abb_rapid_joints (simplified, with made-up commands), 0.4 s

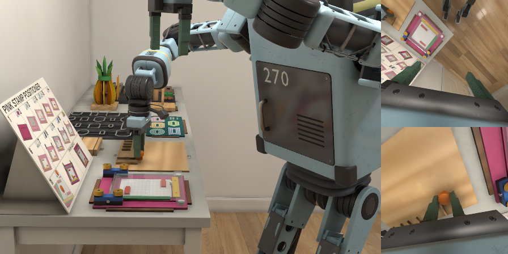R joints 47 84 -64 120 69 -67 83, 300 -428 860, 0 0 -100, 70 72 -1, 27. L joints 112 0 -67 76 95 -114 79, 430 -43 1228, 0 0 -100, 0 100 0, 110. Torso joints 498. Base. Camera 978 879 1325, -54 -81 -25, -84 55 4
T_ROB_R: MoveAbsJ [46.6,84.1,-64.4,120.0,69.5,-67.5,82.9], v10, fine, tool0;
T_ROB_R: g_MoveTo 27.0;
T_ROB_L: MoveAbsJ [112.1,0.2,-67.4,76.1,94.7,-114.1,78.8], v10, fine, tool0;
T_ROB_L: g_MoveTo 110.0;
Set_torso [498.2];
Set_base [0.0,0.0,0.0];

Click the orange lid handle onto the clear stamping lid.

T_ROB_R: MoveAbsJ [49.7,80.9,-62.3,125.0,69.7,-74.7,70.5], v150, fine, tool0;
T_ROB_R: g_MoveTo 0.4;
T_ROB_L: MoveAbsJ [112.1,0.2,-67.4,76.1,94.6,-114.1,78.8], v10, fine, tool0;
Set_base [-0.1,0.1,0.0];
